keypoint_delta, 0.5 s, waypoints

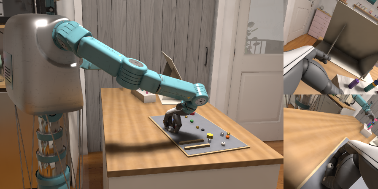R 131 458 1047, -15 98 -9, -50 0 87, 4, tips 18 33 106, 18 59 108, 7 44 68. L -56 368 1757, 48 37 -80, -82 -12 -55, 96, tips 15 12 123, 21 -106 124, 4 -106 125. Base. Camera 463, 0 27 96, 100 -2 0

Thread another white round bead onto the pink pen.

R495445538497501504502501497t500501499i500496498m500500499 L500500500t500500500 B499500500
